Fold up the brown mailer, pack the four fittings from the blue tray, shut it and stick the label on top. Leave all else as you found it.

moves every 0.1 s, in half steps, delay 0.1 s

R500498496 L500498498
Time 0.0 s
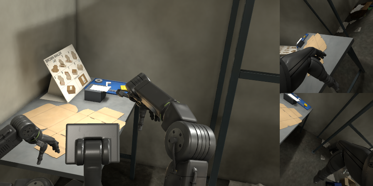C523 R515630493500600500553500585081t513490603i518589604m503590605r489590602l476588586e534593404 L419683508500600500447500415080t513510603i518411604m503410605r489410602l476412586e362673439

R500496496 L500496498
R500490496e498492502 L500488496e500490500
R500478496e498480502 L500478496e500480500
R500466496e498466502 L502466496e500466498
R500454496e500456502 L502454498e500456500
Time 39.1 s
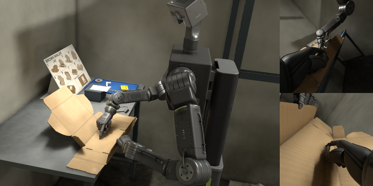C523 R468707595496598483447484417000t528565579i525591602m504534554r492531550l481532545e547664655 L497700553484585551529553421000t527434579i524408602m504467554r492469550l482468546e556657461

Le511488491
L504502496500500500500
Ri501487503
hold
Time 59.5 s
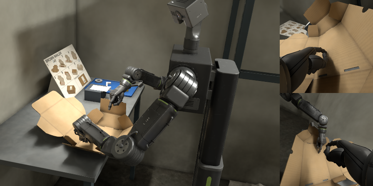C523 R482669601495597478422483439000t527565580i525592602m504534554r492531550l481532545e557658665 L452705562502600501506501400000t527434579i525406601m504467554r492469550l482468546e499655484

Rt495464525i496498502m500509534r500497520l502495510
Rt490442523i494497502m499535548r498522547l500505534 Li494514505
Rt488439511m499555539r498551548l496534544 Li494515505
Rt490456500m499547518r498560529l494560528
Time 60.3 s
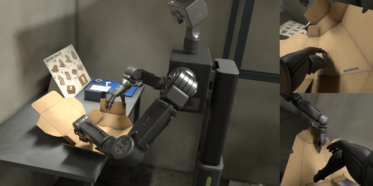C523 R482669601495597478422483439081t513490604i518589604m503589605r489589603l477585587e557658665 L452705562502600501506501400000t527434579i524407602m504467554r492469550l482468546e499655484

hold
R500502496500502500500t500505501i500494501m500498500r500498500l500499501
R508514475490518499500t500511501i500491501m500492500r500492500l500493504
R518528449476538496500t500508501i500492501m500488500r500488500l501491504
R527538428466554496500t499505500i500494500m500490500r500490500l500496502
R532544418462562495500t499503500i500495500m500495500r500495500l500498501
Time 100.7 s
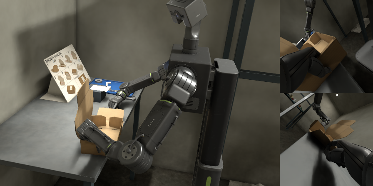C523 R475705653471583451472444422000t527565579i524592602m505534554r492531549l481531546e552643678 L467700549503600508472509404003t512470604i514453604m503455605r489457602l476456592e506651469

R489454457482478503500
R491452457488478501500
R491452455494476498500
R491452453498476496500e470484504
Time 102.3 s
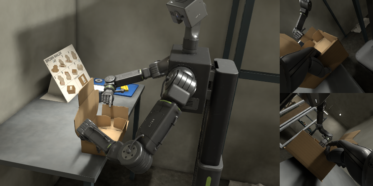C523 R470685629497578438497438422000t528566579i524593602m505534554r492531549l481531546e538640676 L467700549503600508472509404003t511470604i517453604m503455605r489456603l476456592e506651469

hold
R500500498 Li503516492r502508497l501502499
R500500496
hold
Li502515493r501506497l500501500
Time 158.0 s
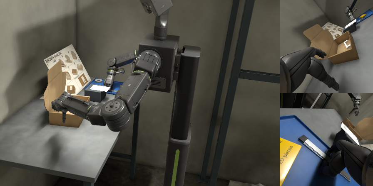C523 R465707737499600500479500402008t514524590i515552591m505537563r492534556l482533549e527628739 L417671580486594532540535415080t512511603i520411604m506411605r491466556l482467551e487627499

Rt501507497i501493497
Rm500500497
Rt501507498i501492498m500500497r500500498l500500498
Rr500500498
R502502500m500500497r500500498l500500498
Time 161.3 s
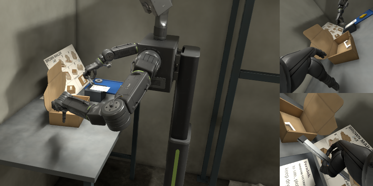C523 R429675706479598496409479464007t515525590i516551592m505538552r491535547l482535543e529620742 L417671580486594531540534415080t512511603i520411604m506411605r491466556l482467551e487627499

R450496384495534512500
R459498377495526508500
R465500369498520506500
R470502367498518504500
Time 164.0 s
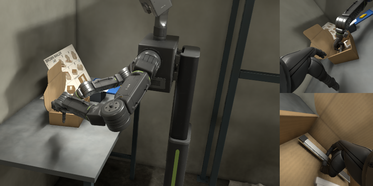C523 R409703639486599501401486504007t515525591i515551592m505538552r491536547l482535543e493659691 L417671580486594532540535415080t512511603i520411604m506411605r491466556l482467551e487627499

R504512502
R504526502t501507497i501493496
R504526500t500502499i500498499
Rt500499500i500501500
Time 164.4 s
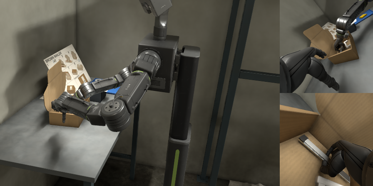C523 R409706639486599501401486504007t515525591i515551592m505538552r491536547l482535543e494659690 L417671580486594532540535415080t512511603i520411604m506411605r491466556l482467551e487627499

Rt500498500
R502502502t500497501i500502500
Rt500497501i500502500
Rt499493501i499507500m500500502r500499501l500499501
Rt499493501m500499505r500500503l500500502
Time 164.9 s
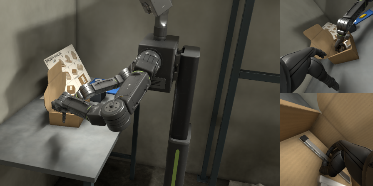C523 R409706639486599501401486504010t515524590i515553592m505538552r491536547l482535543e494660690 L417671580486594532540535415080t512511603i520411604m506411605r491466556l482467551e487627499

Rt499493501i499504500r500499503l500499503
Rt499494501m500500505r500498504l501497503
R504494502500500502500m500500505r500499505l501498504
R504458502499500508500r500499504
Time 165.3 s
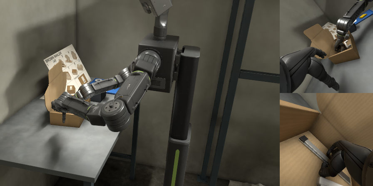C523 R409706639486599501401486504017t514519590i514559592m505537558r492535550l482534546e494660690 L417671580486594532540535415080t512511603i520411604m506411605r491466556l482467551e487627499

R504416502501500516500m500500503r500500503l500500502
R504380502500500522500t500501501l500500501
R508370507500500524500t500501500i500499500r500500501l500500501e496482532
R514386529501500520500t500504499i500496499m500500499r500500499e501478546
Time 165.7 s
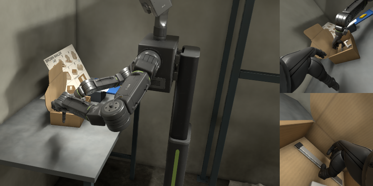C523 R409696639479598501402479504020t513516591i514559592m505537562r492534555l482533549e494659692 L417671580486594532540535415080t512511603i520411604m506411605r491466556l482467551e487627499

R520412560t500501499i500500499m500499500r500500501
R529448602500502502500t501502500i500501500
R534474635500502496500m500500501r500500501
R541490655499504492500t500501500
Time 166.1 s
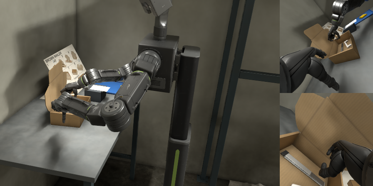C523 R411680647471596501404471504016t514518590i514558591m505536562r492534555l482533550e496656702 L417671580486594532540535415080t512511603i520411604m506411605r491466556l482467551e487627499

R542496662501502490500e574450612
R544498662499502490500e576438608
R542498662501502490500
R542498662499504490500
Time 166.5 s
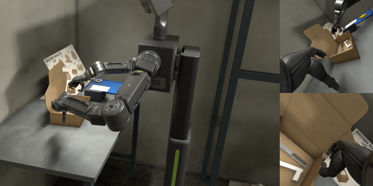C523 R417679673476597501403476506016t514519590i514559592m505537563r492534556l482533550e508649720 L417671580486594532540535415080t512511603i520411604m506411605r491466556l482467551e487627499

R542496662499504488500
R542496662499502488500
R542494664499502488500
R542494664501502490500
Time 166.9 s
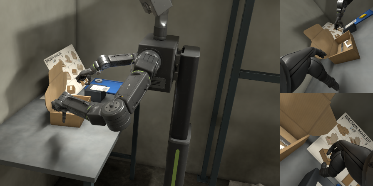C523 R424679699482598501402482507016t514519590i514559592m505537563r492534556l482533550e521636734 L417671580486594532540535415080t512511603i520411604m506411605r491466556l482467551e487627499

R542496662501504490500
R542504660501504490500
R542512660499504490500
R542522660499502490500
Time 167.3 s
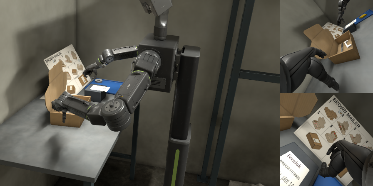C523 R431679726488599501401488509016t514519590i514559592m505537563r492534556l482533550e531624741 L417671580486594532540535415080t512511603i520411604m506411605r491466556l482467551e487627499

R543528658499502490500
R541532657501502490500
R541534655501502490500
R541536657501502490500
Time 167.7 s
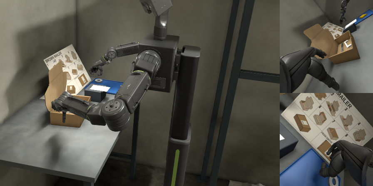C523 R438683752494600500401494510016t514519590i514559592m505537563r492534556l482533550e535619743 L417671580486594532540535415080t512511603i520411604m506411605r491466556l482467551e487627499

R539534647501502492500
R528524604500502494500
R518514553
hold
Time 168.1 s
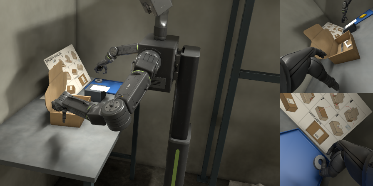C523 R444689777499600500401499511016t514519590i514559592m505537563r492534556l482533550e530623741 L417671580486594531540534415080t512511603i520411604m506411605r491466556l482467551e487627499

hold
hold
hold
R500498498
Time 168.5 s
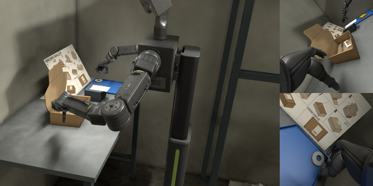C523 R445690779500600500401500512016t514519590i514559592m505537563r492534556l482533550e529624741 L417671580486594532540535415080t512511603i520411604m506411605r491466556l482467551e487627499

Ri500501500
Rt500498503i499504504
Rt500491510i498513511
Rt501480513i498523512
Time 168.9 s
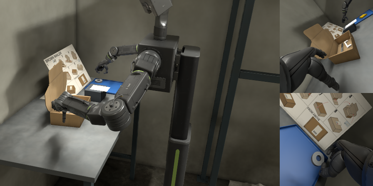C523 R445690779500600500401500511019t514518592i513562594m505537563r492534556l482533550e529624741 L417671580486594531540535415080t512511603i520411604m506411605r491466556l482467551e487627499

Rt500477510i500522507
Rt500481503i501516501
Rt499490500
hold
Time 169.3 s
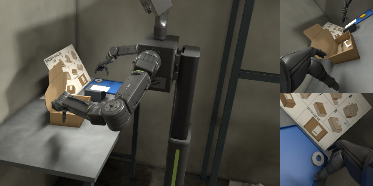C523 R445690779500600500401500511056t514494604i513588604m505537563r492534556l482533550e529624741 L417671580486594531540534415080t512511603i520411604m506411605r491466556l482467551e487627499

Rt499497499
Rt499506501i500497501
Rt499512501i500492502
Rt500515501i500489502
Rt500512500i500487501
Rt500510500i500489500
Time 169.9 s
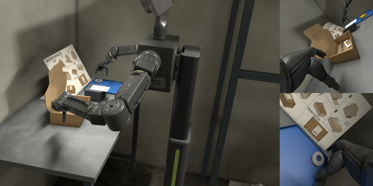C523 R445690779500600500401500511045t513502605i513582606m505537563r492534556l482533550e529624741 L417671580486594531540534415080t512511603i520411604m506411605r491466556l482467551e487627499

Rt500512500i500491500
Rt500511500i500491500
Rt500505500i500490500
Rt500502500i500491500
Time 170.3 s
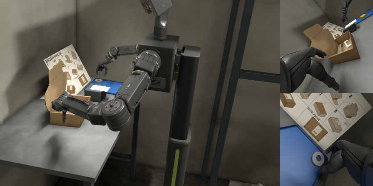C523 R445690779500600500401500511025t513515605i513569606m505537563r492534556l482533550e529624741 L417671580486594531540535415080t512511603i520411604m506411605r491466556l482467551e487627499

Rt500502500
Rt500504499i500494499m500500499
Rt500502500i500499500m500500499
Rt500501500m499500500
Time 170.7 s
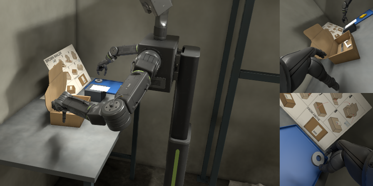C523 R445690779500600500401500511017t513519605i513559606m505537562r492534556l482533550e529624741 L417671580486594531540535415080t512511603i520411604m506411605r491466556l482467551e487627499

Ri500501500m500500501
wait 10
R502502498
R500524498
R500546496e479522490
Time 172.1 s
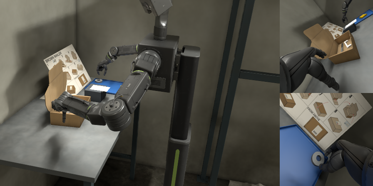C523 R445690779500600500401500511016t513519605i513559605m505537563r492534556l482533550e529624741 L417671580486594531540535415080t512511603i520411604m506411605r491466556l482467551e487627499

R498560496
R498560498
R500550498
R502538498
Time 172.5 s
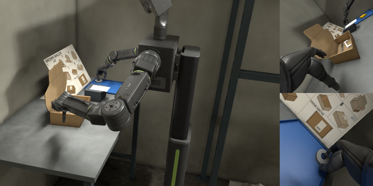C523 R444699779500600500401500511016t513519605i513559605m505537563r492534556l482533550e525628739 L417671580486594531540534415080t512511603i520411604m506411605r491466556l482467551e487627499

R502522498
R502510498
hold
Rt500504500i500497500
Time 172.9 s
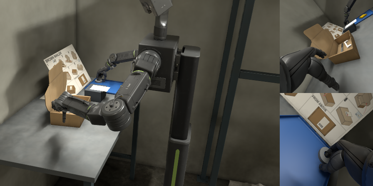C523 R444703778500600500401500511016t513519605i513559605m505537563r492534556l482533550e523631737 L417671580486594532540535415080t512511603i520411604m506411605r491466556l482467551e487627499

Rt500506500i500495500
hold
Rt500506500i500494500
Rt500506500i500495500
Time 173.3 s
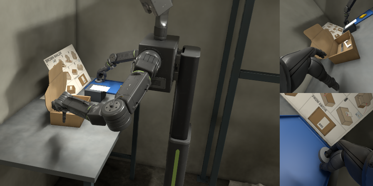C523 R444703778500600500401500512011t512523605i513555606m505537563r492534556l482533550e523631737 L417671580486594532540535415080t512511603i520411604m506411605r491466556l482467551e487627499

Rt500506500i500494500
Rt500507499i500494500
Rt500504499i500497499
Rt501509497i501493497m500500499r500500499
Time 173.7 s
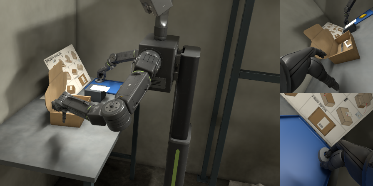C523 R444703778500600500401500512005t512526605i513550606m505537563r492534556l482533550e523631737 L417671580486594532540535415080t512511603i520411604m506411605r491466556l482467551e487627499

Rt502514495i502488495m500500497r500500497l501500498
Rt502518494i503485494
Rm500500497
R502498500m500500497r500500498l501500498
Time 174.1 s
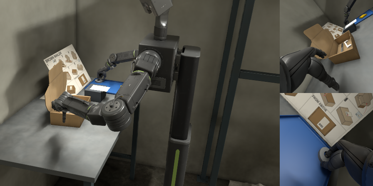C523 R444703778500600500401500512004t512527605i514549605m505537560r492534553l482533548e523631737 L417671580486594532540535415080t512511603i520411604m506411605r491466556l482467551e487627499

R502480500r500500498
R502458500m500500497r500500498l500500498
R502438500
R502434498t503516495m500500497r500500498l500500498
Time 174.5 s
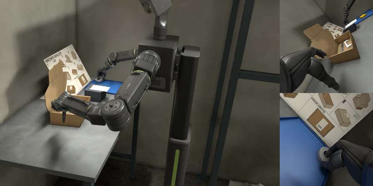C523 R444700779500600500401500511003t512527605i515550605m505537557r492534551l483533546e524630738 L417671580486594531540534415080t512511603i520411604m506411605r491466556l482467551e487627499

R502450496
R502472496
R502490498m500501498r500501498l500501499
hold
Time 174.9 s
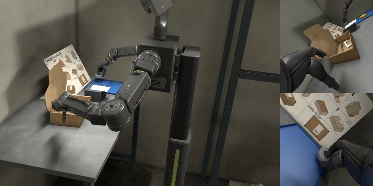C523 R444692778500600500401500512003t512527605i515550605m505537554r492533549l482533544e527625740 L417671580486594532540535415080t512511603i520411604m506411605r491466556l482467551e487627499

hold
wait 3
R502498496
hold
hold
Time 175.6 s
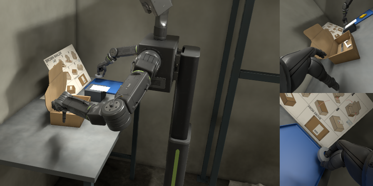C523 R444692778500600500401500512004t512527605i515550605m505538553r492534548l482534544e527625740 L417671580486594531540534415080t512511603i520411604m506411605r491466556l482467551e487627499

hold
R495484462500492500500t504516494r500501499l500501499
R490470423500486500500
R486458393500480500500
R487456381500478500500
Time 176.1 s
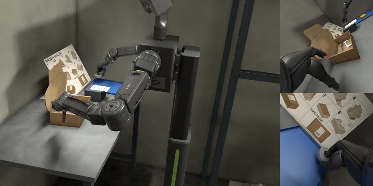C523 R443690774500600500400500508004t513528605i515550605m505538553r492535547l482535543e530624741 L417671580486594531540534415080t512511603i520411604m506411605r491466556l482467551e487627499

R485456379500478500500
R485456379498478500500
R483458378498478500500e504482504
R483460376498476500500e494486504
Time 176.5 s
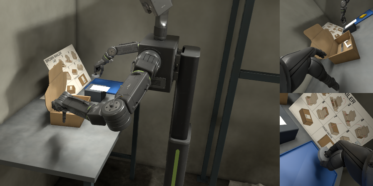C523 R441683755500600501400500496004t514528604i515550605m505538553r492535547l482535543e534619743 L417671580486594531540535415080t512511603i520411604m506411605r491466556l482467551e487627499

R481468370498476500500e490500499
R482478364498474500500e480510497
R480488358498474500500
R480492356498474500500
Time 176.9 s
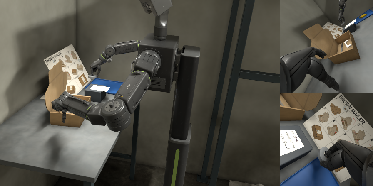C523 R438678734500600501401500483004t514528604i515550605m505538553r492535547l482535543e533618743 L417671580486594531540534415080t512511603i520411604m506411605r491466556l482467551e487627499

R480494356500474500500
R480496356500472502500
R482496358500472502500
R484496360498472500500
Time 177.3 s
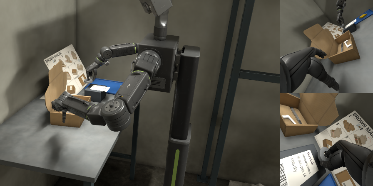C523 R434677710500600501405500468004t514528604i515550605m505538553r492535547l482535543e526623741 L417671580486594531540534415080t512511603i520411604m506411605r491466556l482467551e487627499

R486498363498474500500
R486498365498474500500
R486498365500474500500
R486498365500474500500
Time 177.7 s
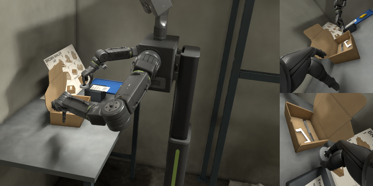C523 R431677687500600500411500454004t514528604i515550605m505538553r492535547l482535543e516630736 L417671580486594531540534415080t512511603i520411604m506411605r491466556l482467551e487627499

R486498365500474500500
R488498365498474502500
R488498367498474502500
R488498367498474502500e423522430
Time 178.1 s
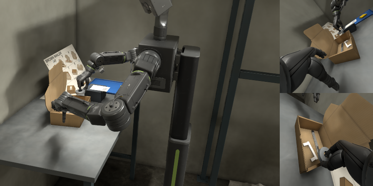C523 R428677665500600500419500441004t514528604i515550605m505538553r492535547l482535543e504637727 L417671580486594531540534415080t512511603i520411604m506411605r491466556l482467551e487627499

R488498367500474500500t501515495r499501500
R488500369500474500500
R490514385500476500500
R493534407500480500500
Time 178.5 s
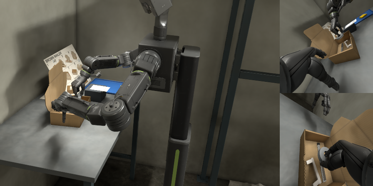C523 R426677643500600500429500430004t513528604i515550605m505538553r491536547l482535543e491641715 L417671580486594531540534415080t512511603i520411604m506411605r491466556l482467551e487627499

R496562442
R500586472
R503600492
R504602500
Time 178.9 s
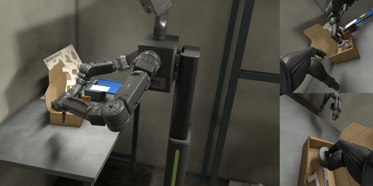C523 R424686630501600501435501424004t513528604i515550605m505538553r491536547l482535543e487645705 L417671580486594532540535415080t512511603i520411604m506411605r491466556l482467551e487627499

R504586502
R504564502t502512497i501488496
R502536502500500502500t501504499i500496499
R502516502t500499500i500501500
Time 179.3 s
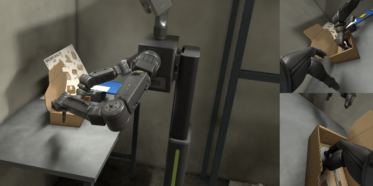C523 R424701630501600500435501424004t513527605i514550605m505538553r491536547l482535543e490650702 L417671580486594532540535415080t512511603i520411604m506411605r491466556l482467551e487627499

R502504502i500501500
Rt500498500i500502500
Rt500498500i500502500
Rt500495500i500506500m500500501r500499501l500500501
